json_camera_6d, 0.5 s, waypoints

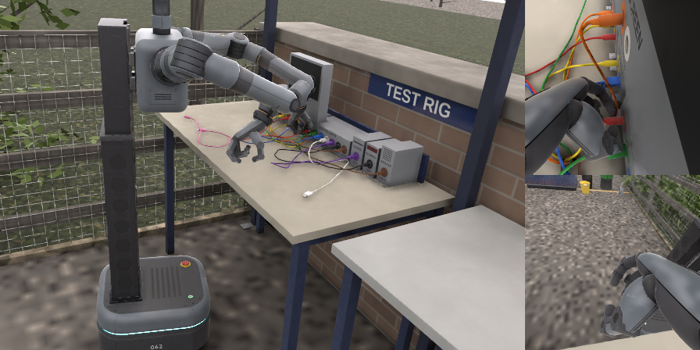R -47 -36 1480, 9 100 -4, -100 9 0, 18, tips 17 23 108, 26 71 109, 6 44 75, -13 40 67. L 195 -187 2121, 56 75 36, 65 -12 -75, 7, tips 17 -30 108, 26 -64 109, 6 -44 75, -13 -41 69. Base. Camera 1568, 7 -91 -41
{"right": {"position": [-0.047, -0.036, 1.480], "rotation": [-0.001, -0.043, -0.999, -0.996, 0.090, -0.003], "gripper": 0.018, "thumb": [0.017, 0.023, 0.108], "index": [0.026, 0.071, 0.109], "middle": [0.006, 0.044, 0.075], "ring": [-0.013, 0.040, 0.067]}, "left": {"position": [0.195, -0.187, 2.121], "rotation": [0.514, -0.655, 0.554, 0.650, -0.124, -0.750], "gripper": 0.007, "thumb": [0.017, -0.030, 0.108], "index": [0.026, -0.064, 0.109], "middle": [0.006, -0.044, 0.075], "ring": [-0.013, -0.041, 0.069]}, "base": [0.000, 0.000, 0.000]}

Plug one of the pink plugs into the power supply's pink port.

{"right": {"position": [-0.047, -0.037, 1.480], "rotation": [-0.001, -0.043, -0.999, -0.996, 0.090, -0.003], "gripper": 0.018, "thumb": [0.017, 0.022, 0.108], "index": [0.026, 0.071, 0.109], "middle": [0.006, 0.044, 0.075], "ring": [-0.013, 0.040, 0.067]}, "left": {"position": [0.146, -0.226, 2.101], "rotation": [0.271, -0.718, 0.641, 0.822, -0.174, -0.542], "gripper": 0.013, "thumb": [0.017, -0.026, 0.108], "index": [0.025, -0.067, 0.109], "middle": [0.006, -0.044, 0.074], "ring": [-0.013, -0.040, 0.067]}, "base": [0.000, 0.000, 0.000]}
